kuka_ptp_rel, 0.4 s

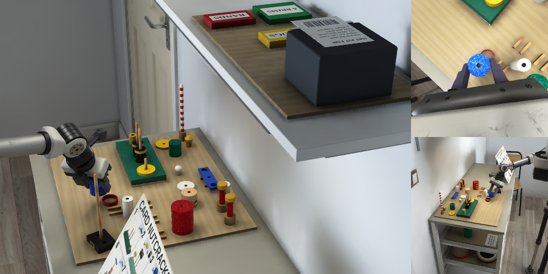R joints 106 94 -107 130 -80 49 -37, 568 -157 72, 30 40 -87, 79 -61 -1, 45. Torso joints 675. Base. Camera 351 -1685 1044, 28 83 -48, 95 -32 -1

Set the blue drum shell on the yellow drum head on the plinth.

PTP_REL {A1 -13.96, A2 3.26, A3 4.42, A4 -1.27, A5 -9.89, A6 -2.76, A7 31.73}
GRIP(42.5)
